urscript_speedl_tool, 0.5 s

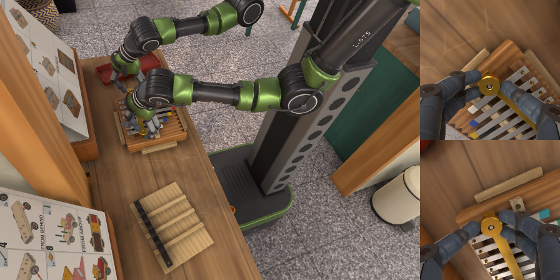R -196 723 715, 1 100 0, 100 -1 5, 23, tips 0 -21 145, 12 19 147, -12 19 147. L -126 722 541, 1 100 0, -89 1 45, 23, tips 0 22 145, 12 -19 147, -12 -19 147. Base. Camera 808, 10 81 58, 99 -12 0

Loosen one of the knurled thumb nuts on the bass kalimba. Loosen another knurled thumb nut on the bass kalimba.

speedl(in_tool([0.002, 0.001, -0.001, 0.00, -0.01, 1.68]), a=5) # right
rq_move(186) # right
set_thumb([0.000, -0.008, 0.002]) # right
set_index([0.000, 0.009, 0.000]) # right
set_middle([0.000, 0.011, 0.001]) # right
speedl(in_tool([-0.003, -0.002, -0.001, 0.00, 0.01, 1.67]), a=5) # left
rq_move(184) # left
set_thumb([0.000, 0.010, 0.000]) # left
set_index([0.000, -0.009, 0.000]) # left
set_middle([0.000, -0.011, 0.000]) # left
set_base([0.000, 0.000, 0.000])
